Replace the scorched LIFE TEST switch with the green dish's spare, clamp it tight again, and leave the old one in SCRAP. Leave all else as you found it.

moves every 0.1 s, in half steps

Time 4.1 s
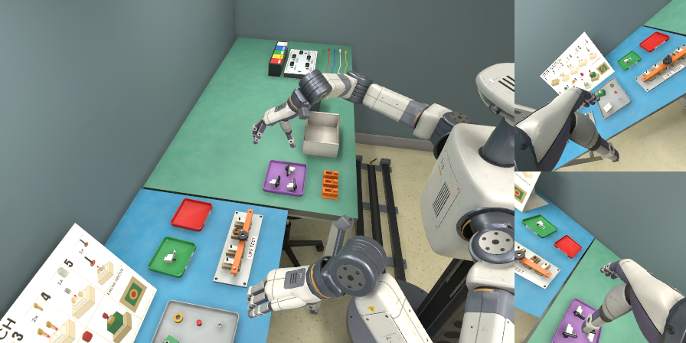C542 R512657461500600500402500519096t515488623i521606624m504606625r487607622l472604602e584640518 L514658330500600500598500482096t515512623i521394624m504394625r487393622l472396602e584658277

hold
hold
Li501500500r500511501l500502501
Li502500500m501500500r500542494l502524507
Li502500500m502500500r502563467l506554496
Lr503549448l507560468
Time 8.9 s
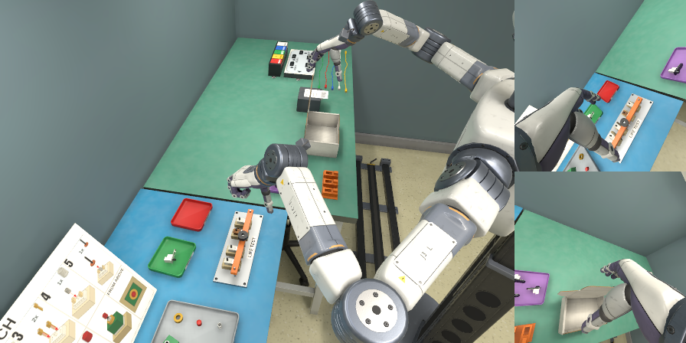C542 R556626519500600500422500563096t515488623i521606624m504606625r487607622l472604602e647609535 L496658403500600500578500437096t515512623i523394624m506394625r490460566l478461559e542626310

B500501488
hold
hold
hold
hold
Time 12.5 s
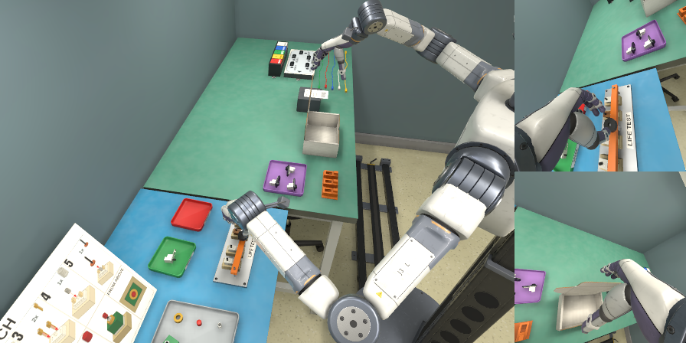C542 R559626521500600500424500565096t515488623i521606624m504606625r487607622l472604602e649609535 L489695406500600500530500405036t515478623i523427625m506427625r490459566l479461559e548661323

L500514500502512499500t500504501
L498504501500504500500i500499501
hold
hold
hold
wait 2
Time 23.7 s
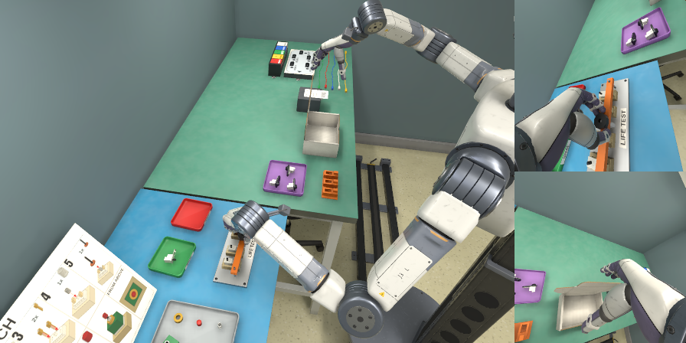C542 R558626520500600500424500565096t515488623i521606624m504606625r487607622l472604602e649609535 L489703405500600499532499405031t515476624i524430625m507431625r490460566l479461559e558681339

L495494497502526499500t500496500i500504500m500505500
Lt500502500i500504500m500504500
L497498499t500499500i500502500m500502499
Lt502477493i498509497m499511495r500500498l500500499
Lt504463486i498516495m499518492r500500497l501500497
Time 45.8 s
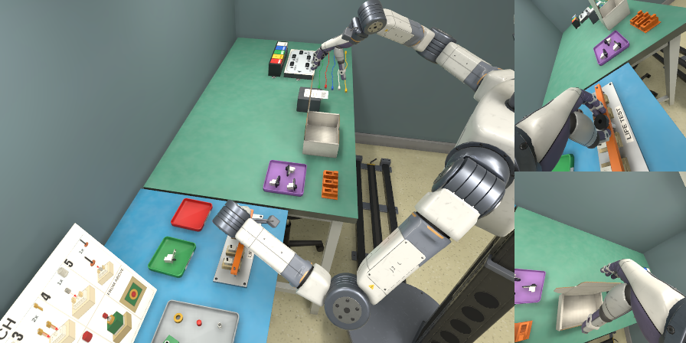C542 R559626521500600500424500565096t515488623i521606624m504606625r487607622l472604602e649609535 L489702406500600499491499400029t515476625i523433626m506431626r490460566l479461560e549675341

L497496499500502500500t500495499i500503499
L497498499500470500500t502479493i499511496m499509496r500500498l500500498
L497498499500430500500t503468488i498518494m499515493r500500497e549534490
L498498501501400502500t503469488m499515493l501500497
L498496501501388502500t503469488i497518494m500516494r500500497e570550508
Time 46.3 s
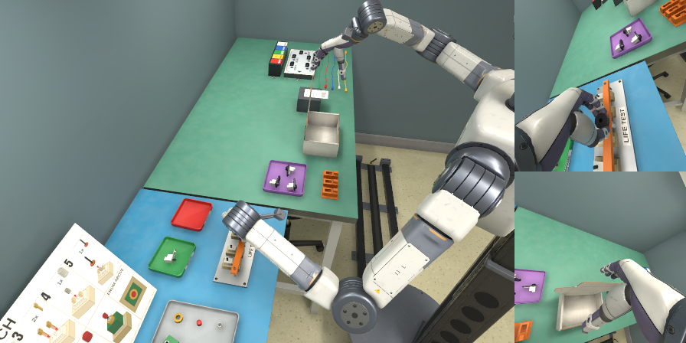C542 R559626520500600500424500565096t515488623i521606624m504606625r487607622l472604602e649609535 L489703405500600499530499405023t515472624i524435625m506434625r491460563l479461557e557680340

L498496501501386502500t504466485i497519493m500517493r500500497l501499497
L498498501500384500500r500500497
L497498499500382500500t504467486m499516493r500500497l500500498e545544576
L498498501500386500500t503473490i496515495m499513495r499500497l500500498
L498498501498386501500t503478493i496512496m500510496l500500498
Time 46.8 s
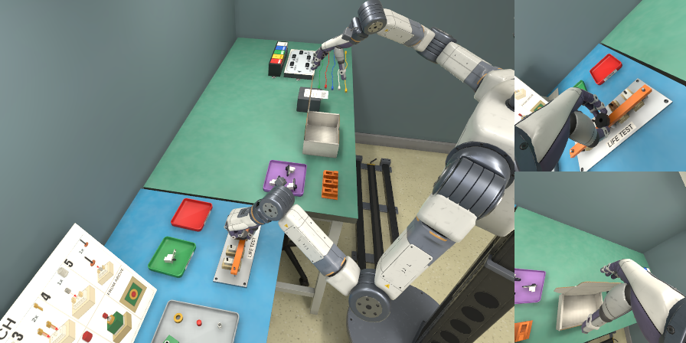C542 R559626521500600500424500565096t515488623i521606624m504606625r487607622l472604602e649609535 L489702405501600501597499477022t515472624i525436625m506434625r490460559l479460553e570692355

L497498499498384501500t502482494i497511497m500508497r500499498l500499498
L499498498498384501500t502484495i498510497m500507497
L499498498497384499500t502485496l500499499
L500498500497384499500t501485496r499499499l500499499e471474607
L497500499497386499500t501479494i497512496m500509497e468462606
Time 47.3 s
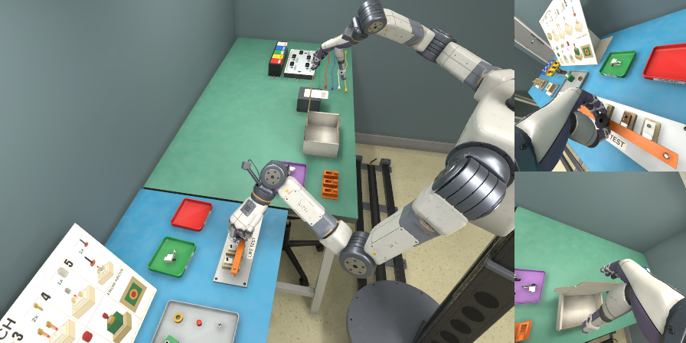C542 R559626521500600500424500565096t515488623i521606624m504606625r487607622l472604602e649609535 L488702405500600501568499573023t516473624i524435625m505434625r490459557l478459551e569691384

L497500497498384501500t502474491i497514495m500511496r500498499e481446637
L499498498500384500500t502471489i497515495m500512495e488422658
L501498497498388501500t503470489e477400645
L499500498497388499500e458380618
L500502500497400499500t502472490e447384581
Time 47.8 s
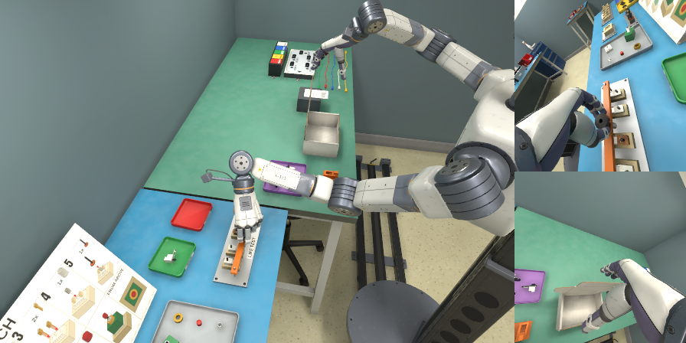C542 R559626521500600500424500565096t515488623i521606624m504606625r487607622l472604602e649609535 L488702405500600501471499596022t515473624i524436625m505435624r490457556l478459551e562669419

L501498502497442499500t502474491i498514496m501510496
L502494499t502476492i498513496m501509496e486470515
L501492497t501482494i498511496m501507497
L500492500t500487496i498508497m500505498l500499500
L500496500t500488497i498508498
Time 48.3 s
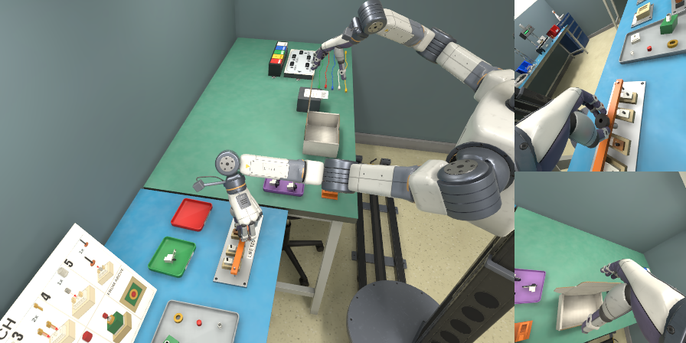C542 R559626521500600500424500565096t515488623i521606624m504606625r487607622l472604602e649609535 L488701405500600500447500585024t515473624i524435625m506434625r490457556l478458551e557659425

Lt501485496i498509498m500507498
L499498498t502478493i498512496m500510496r499500500
Lt502476492i498513495
L500500500m500510496
Lt503475492i498513496m500511496
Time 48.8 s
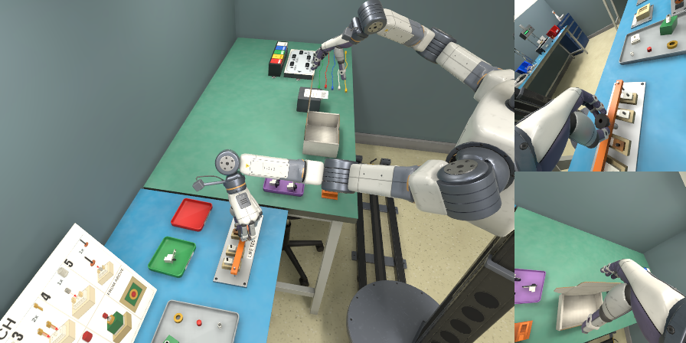C542 R559626521500600500424500565096t515488623i521606624m504606625r487607622l472604602e649609535 L488700405500600500448500585023t514473624i524436625m506434624r490457556l478458551e557659425

L500498500t503473491i498514496m500512496
L501486497500506500500
L504476492500518500500t503475491
L509482482500540500500t503478493i497513496m500510496e533540491
L511494471500560500500t502481494i497512496m500509496e547576465
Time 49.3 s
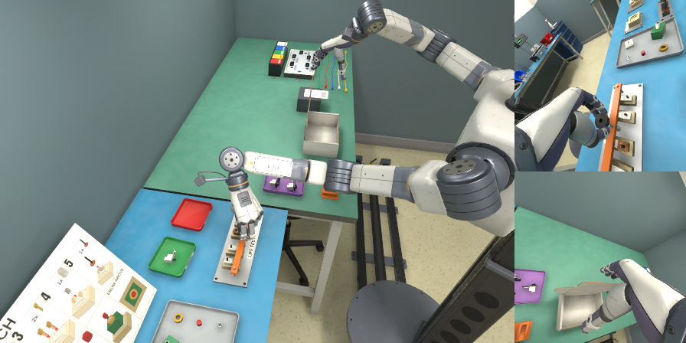C542 R559626521500600500424500565096t515488623i521606624m504606625r487607622l472604602e649609535 L489697404500600500460500592023t515472624i525436625m506434625r490457556l478458551e561662425

L515502463500576500500t502482495m500508497e554602435
L514502461500584500500e550608405
L515504463500586500500t502480494m500509497e541602378
L515504463500586500500e533586366
L518504464500588500500e537566380
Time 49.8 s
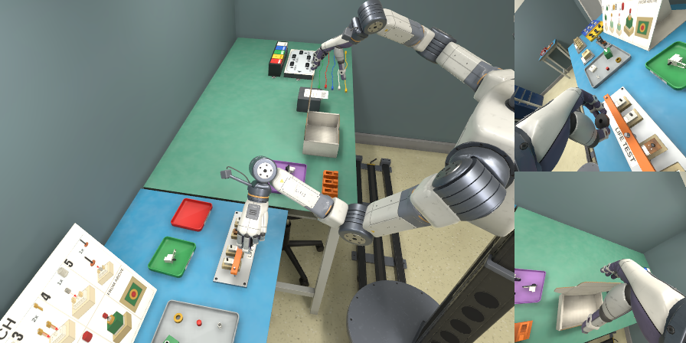C542 R559626521500600500424500565096t515488623i521606624m504606625r487607622l472604602e649609535 L493698394500600500532500595023t515473624i524436625m506434625r490457556l478458551e572688399

L517502463499586498500t503478493m500510496e544548399
L516504459500584500500t503477493i498513496e547536408
L514512449502582499500e547530402
L514526436502576499500e545524373
L512534424500568500500e540508332
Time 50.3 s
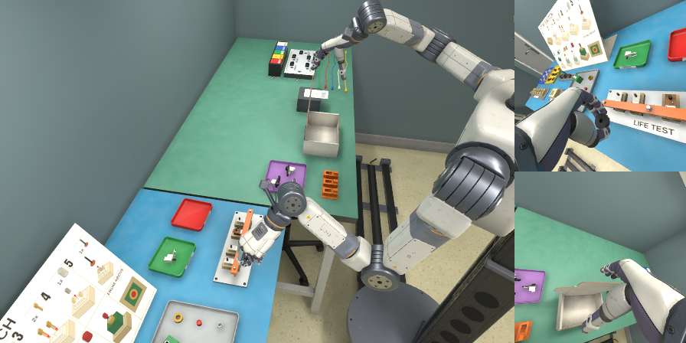C542 R559626521500600500424500565096t515488623i521606624m504606625r487607622l472604602e649609535 L497699384500600500585500553023t515473624i524436625m506434625r490457556l478458551e584698371

L511540420500566500500e545492326
L510540425502562499500e549480359
L510542442502546499500e547482408
L506544462502530499500t502479493
L502540482502514499500
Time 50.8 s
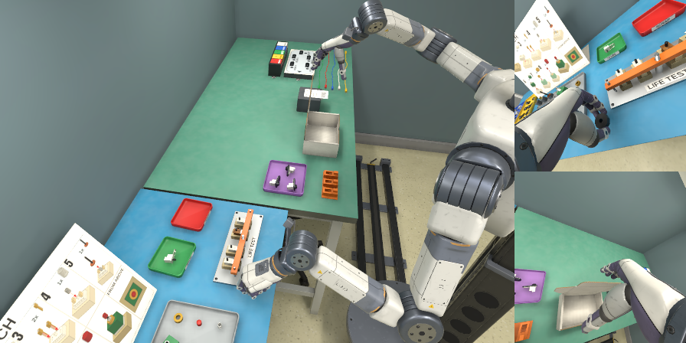C542 R559626520500600500424500565096t515488623i521606624m504606625r487607622l472604602e649609535 L500711365501600500600499501023t515473624i524436625m506434625r490457556l478458551e595694339

L500532494501504502500t501485496i498509497m500506498
L500518500t500496499i499503499m500502499
Lt500501500i500499500m500499500
Lt500503500i500497500m500497500
Lt500504500i500494500m500495500
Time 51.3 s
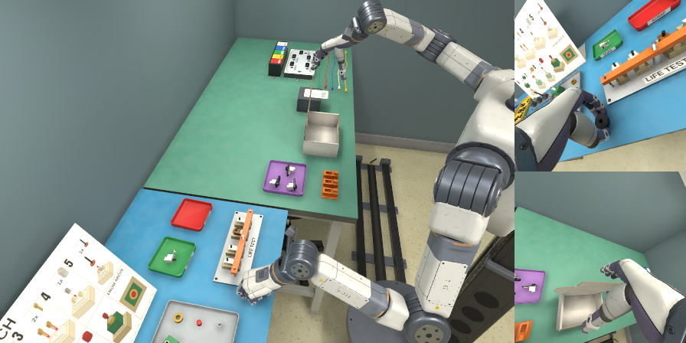C542 R559626521500600500424500565096t515488623i521606624m504606625r487607622l472604602e649609535 L500715365500600500600500500027t515475624i524434626m506432625r490457556l478458551e598694339

Lt500507500i500490500m500491500r500502503l500500503
Lt500505500i500493500m500495500r500502506l500501504
Li499497500r500501504l501503506
Lr500500502l501502503
Lr500500502l500500502
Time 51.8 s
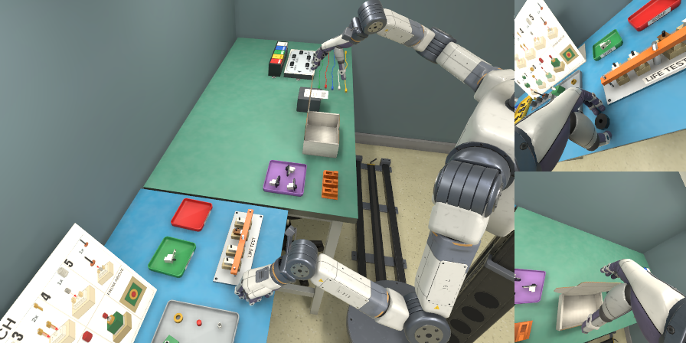C542 R559626521500600500424500565096t515488623i521606624m504606625r487607622l472604602e649609535 L500715365500600500600500500041t515481624i524426625m506426625r490459562l478460557e598694339

Lm501500500l500500502
Lt500499500r500500502
Lr500500502
L500496500r500500502l501500501
L499482498r500500502
L499464504t500495500i500505500m500504500l501501501
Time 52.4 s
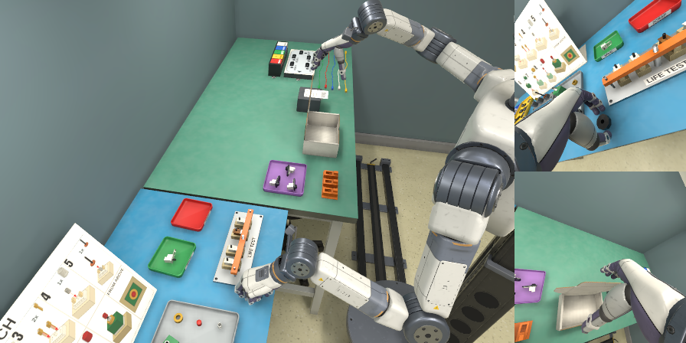C542 R559626521500600500424500565096t515488623i521606624m504606625r487607622l472604602e649609535 L500713364500600500600500500040t515480624i523426626m507426625r490459565l479460559e597694339

L496452525500504500500
L494448551500508500500t500496500i500504500m500504500
L489452580499510498500t501494499i500503499m500503499
L485458600499512498500t502481495i499510497m499509497r500500498l500500498
L480468608500514500500t500494498i500504499m500503499r500501500l500500499
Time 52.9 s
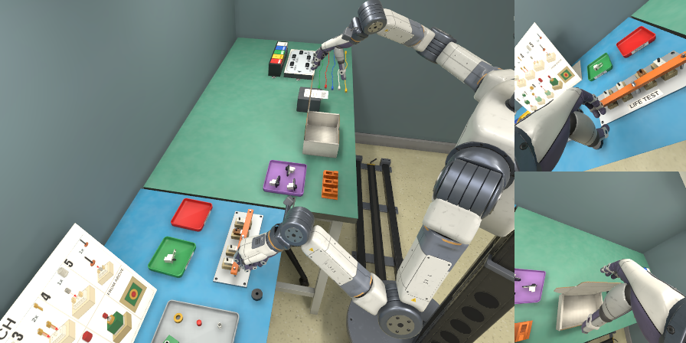C542 R559626521500600500424500565096t515488623i521606624m504606625r487607622l472604602e649609535 L497701383500600500600500491014t516465622i523437624m506435623r490460565l479461559e585694344

L475476606500514500500t501488497i499506499m500506499r500500498l500499498
L469488595500512500500t499511503i501494502m500496502r500500502l500500501
L464500582502510499500
L470506561502506499500m500495502r500500502
L479506539501504502500
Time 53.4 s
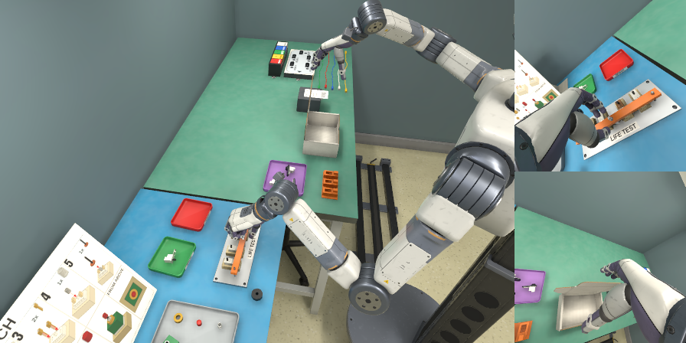C542 R559626521500600500424500565096t515488623i521606624m504606625r487607622l472604602e649609535 L489699404501600500599499483028t515474624i524431625m506432625r490460566l478461559e571693358

L489502518501502502500
Lt500501500
hold
hold
hold
L502518499
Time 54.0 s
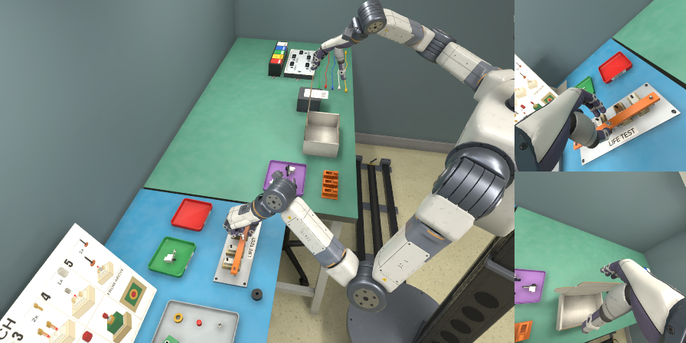C542 R559626521500600500424500565096t515488623i521606624m504606625r487607622l472604602e649609535 L488699405500600500598500482029t515475624i524431625m506431625r490460566l478461559e570693359

L502534499
L502540499
L500534500
L501520502
L500508500
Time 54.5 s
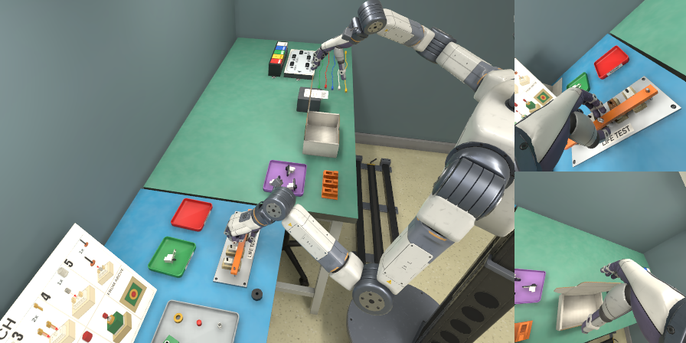C542 R559626521500600500424500565096t515488623i521606624m504606625r487607622l472604602e649609535 L489707405500600500598500482029t515475624i524431625m506431625r490460566l478461559e574694358

hold
Lt500496500i500505500m500505500
L500500500
Lt500496500i500506500m500506500
Lt500496500i500506500m500506500
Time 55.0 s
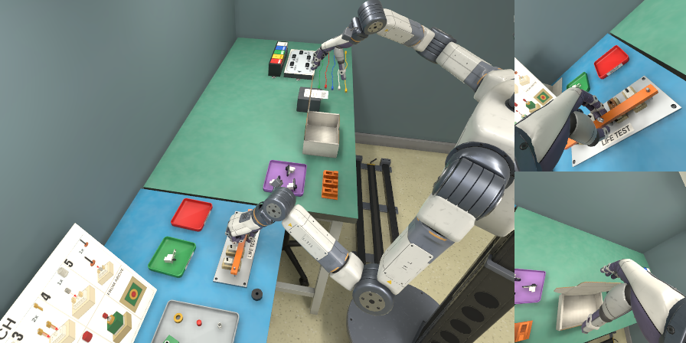C542 R559626521500600500424500565096t515488623i521606624m504606625r487607622l472604602e649609535 L488707405500600500598500482019t515471624i524437626m506437626r490460566l478461559e574694358

Li500506500m500506500
Lt500496500i500501499m500501499
Lt500498500i499503499m500503499
Lt501492497i499506498m500506497r500500498l500500499
Lt501486495i498510497m499509496r500500497l501500497
Lt501484495i498510497m499510496r500500497
Lr500500497l501499497
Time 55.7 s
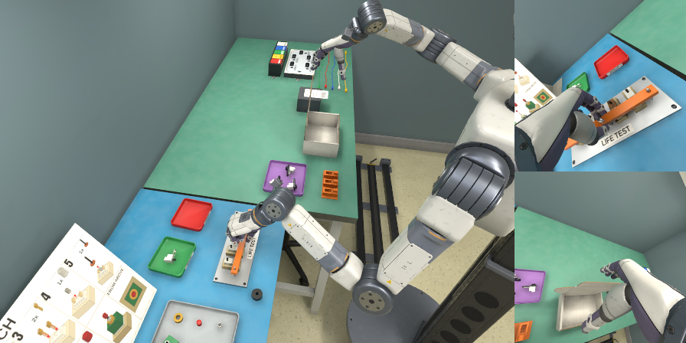C542 R558626521500600500424500565096t515488623i521606624m504606625r487607622l472604602e649609535 L488708405500600500598500482013t515468624i524440625m506440625r490460563l479461557e574694358

Lr500500497
Lr500500497l501499498
Lr500500497l500500498
hold
Lr500499497l500500498
hold
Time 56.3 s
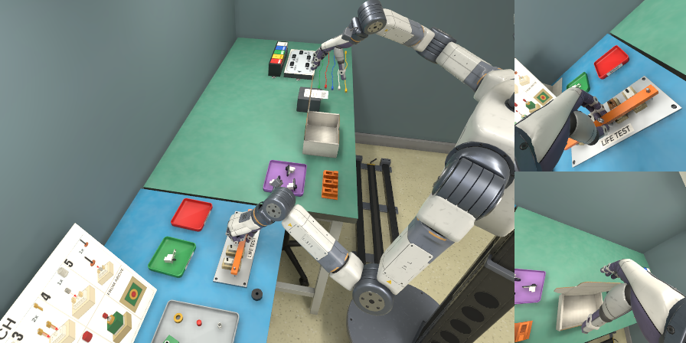C542 R559626521500600500424500565096t515488623i521606624m504606625r487607622l472604602e649609535 L488707405500600500598500482013t515468624i523440626m506440626r490459558l479460553e574694358

hold
Lr500499499l500499499
L502498499
L500488500
L500476500i499510497r499499499l500499499
L500466500
L500468500
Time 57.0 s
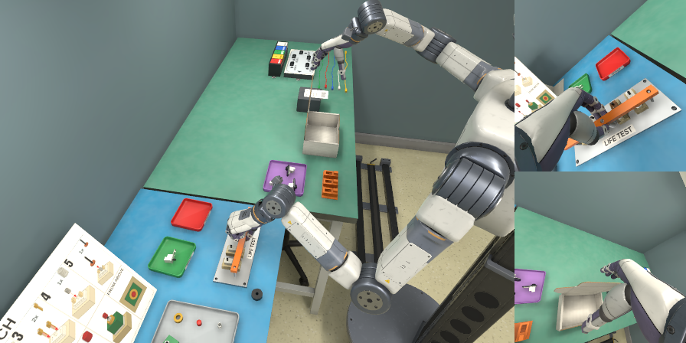C542 R558626521500600500424500565096t515488623i521606624m504606625r487607622l472604602e649609535 L488704405500600500598500482013t515468624i524440626m506440626r490458556l478458551e572693358

L501480502
L501492502
L500498500
hold
hold
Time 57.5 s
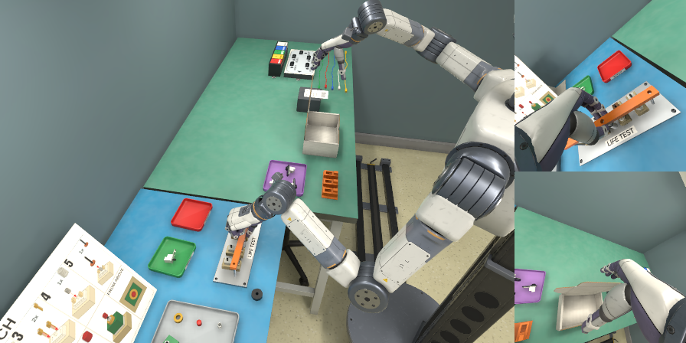C542 R559626521500600500424500565096t515488623i521606624m504606625r487607622l472604602e649609535 L488701405500600500598500482013t515468624i524440626m506440626r490458556l478458551e571693359

L514490497
L530482494
L556488490501500497500
L573502486501498496500
L570526487
